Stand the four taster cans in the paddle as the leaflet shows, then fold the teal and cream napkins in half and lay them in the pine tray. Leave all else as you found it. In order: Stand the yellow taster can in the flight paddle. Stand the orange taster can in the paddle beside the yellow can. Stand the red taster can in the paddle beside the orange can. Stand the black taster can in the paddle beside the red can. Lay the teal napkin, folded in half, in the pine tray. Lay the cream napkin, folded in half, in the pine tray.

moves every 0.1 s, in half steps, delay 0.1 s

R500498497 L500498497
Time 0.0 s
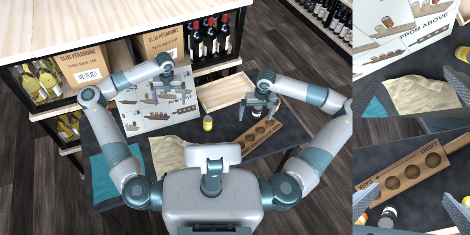C553 R581762438500600500400500502128e656705398 L477750459500600500600500499128e403694420

B501499494
B502497480
B504495463
B506492448
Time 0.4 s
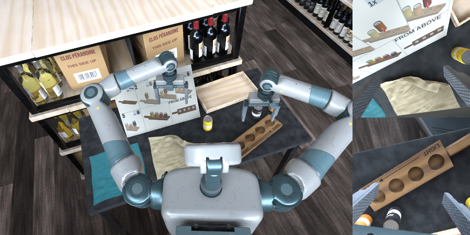C553 R586762436500600499400500506128e658705395 L483750461500600500600500495128e406694423

B507491440
B507491438
B506492444
B505493456
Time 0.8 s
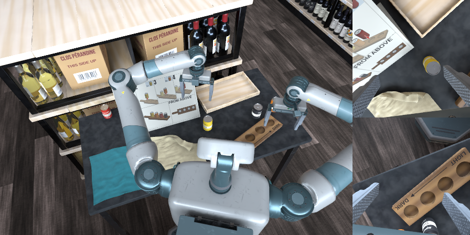C553 R613762424500600499403500523128e674705372 L515750467500600500597500477128e430694442

B503496473
hold
hold
hold
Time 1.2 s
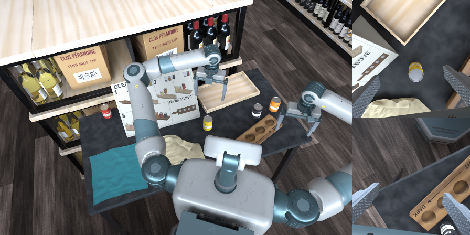C553 R621762418499600500404499529128e681705359 L527750468499600500596500471128e445694451

R498498499
hold
hold
hold
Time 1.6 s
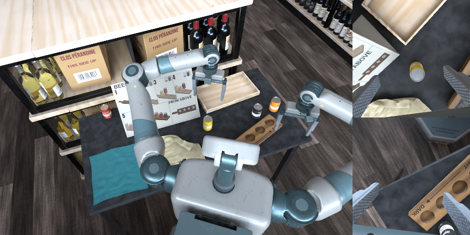C553 R621762419500600500404500529128e681705359 L527750468500600500596500471128e444694451

hold
L496510492500500500482
L498524483
L497552468
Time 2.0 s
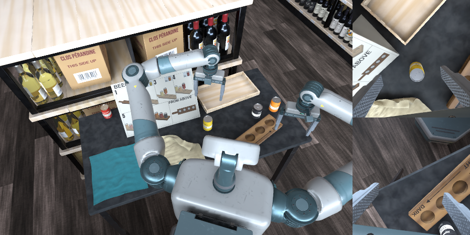C553 R621762419500600500404500529128e681705360 L527751467500600500596500471110e444694451

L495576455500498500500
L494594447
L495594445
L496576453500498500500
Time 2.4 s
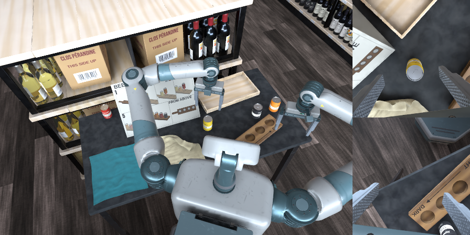C553 R621762419500600500404500529128e681705360 L526764460500600500596500471110e442701451

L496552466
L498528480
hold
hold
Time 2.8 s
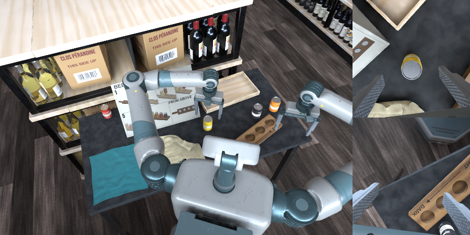C553 R621762419500600500404500529128e681705360 L526774455499600500596501472110e441707452

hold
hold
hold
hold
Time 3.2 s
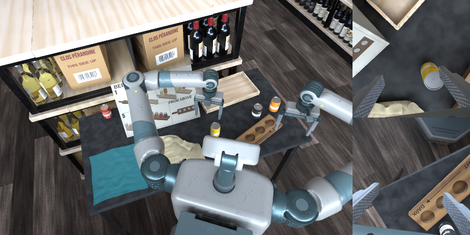C553 R621762419500600500404500529128e681705360 L526774455499600500596501472110e441707452

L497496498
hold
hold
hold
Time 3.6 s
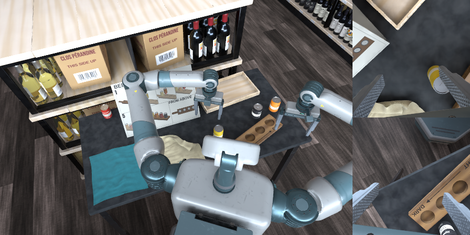C553 R621762419500600500404500529128e681705360 L526773455499600500596500472110e441707452

L506498489e509492502
L516498477
L535498456
L551500438
L558504429
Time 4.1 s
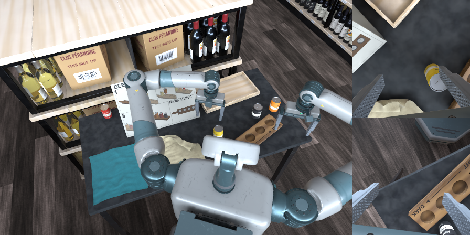C553 R621762419500600500404500529128e681705360 L528773452499600500596500472110e443705452

L556514432
L539536450
L523558467
L510576485
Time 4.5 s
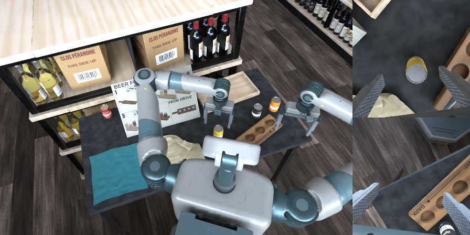C553 R621762419500600500404500529128e681705360 L538776441499600500596501472110e454706455

L502582491
L498570496
L497550498
L498526499
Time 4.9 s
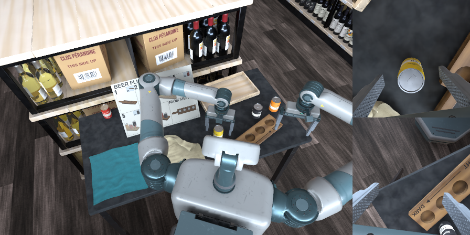C553 R621762419500600500404500529128e681705360 L539789439499600500596501472110e456715455

hold
hold
L498500499501500498460
L498498499501500498460
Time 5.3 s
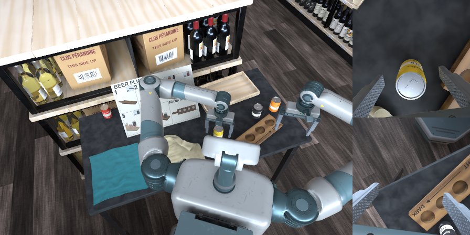C553 R621762419500600500404500529128e681705360 L539793439499600500596501472110e456717455

L498498499500500500460
L498498499500500500476
hold
hold
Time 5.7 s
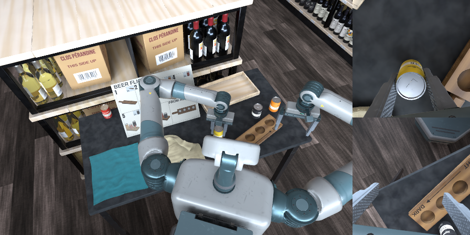C553 R621762419500600500404500529128e681705360 L539793439500600500596500472050e456717455

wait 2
R498500509500504500482 L498486499
R500504523500508500500 L498468499e500476500
R502508550500518500500 L502436497e503454500
R502512575500526500500 L508410493
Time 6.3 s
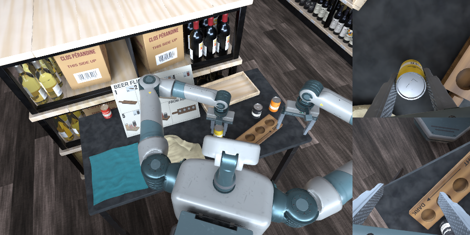C553 R621762421500600499405500532110e680705361 L539790439500600500596500472050e456716455

R502516598500534500500 L524392483
R504518612501538498500 L542386472
R505522621501540498500 L567404456
R505522623501542498500e444504578 L588428442
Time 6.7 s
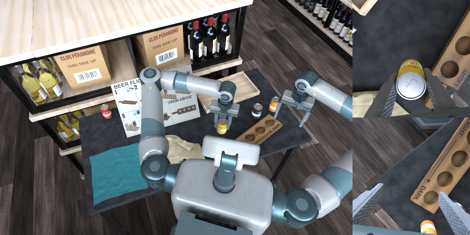C553 R622765438499600499414500550110e675707370 L544772436500600500596500472050e460705455

R505522623503542500500 L598458437
R505520623504542498500 L597478438
R505520623504542498500 L575490452e587490492
R502520624502542497500 L552496467e558496494
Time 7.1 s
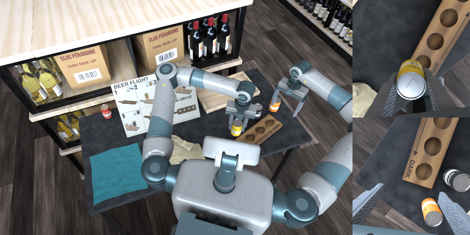C553 R623770459499600499429500570110e665708384 L560765426499600500596501472050e479699454

R503520616502540497500 L525498481e531498496
R501518602504536498500 Le511502499
R501512577504526498500
R501506551503518500500
